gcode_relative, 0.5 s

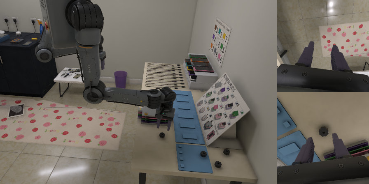R 376 -377 82, 3 2 -100, -69 73 0, 47. L 244 292 188, 1 -1 -100, -65 76 -2, 44. Base. Camera -183 -1075 828, 42 75 -52, 88 -47 3

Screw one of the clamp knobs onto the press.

T1 G91 G1 X-0.4 Y3.2 Z0.0 A-1.5 B1.2 C-7.3 S47.0
